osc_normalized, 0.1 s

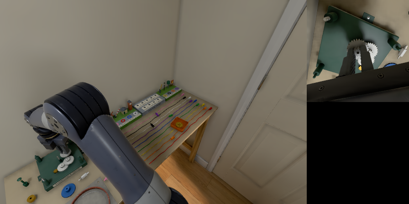R 549 170 855, 0 0 -100, -74 -67 0, 13. Base. Camera 6 97 1428, 59 -52 -62, -66 -75 0

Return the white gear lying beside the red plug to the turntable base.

[-0.002, -0.003, -0.023, 0.000, 0.000, 0.000, 1.00, 0.000, 0.000, 0.000]
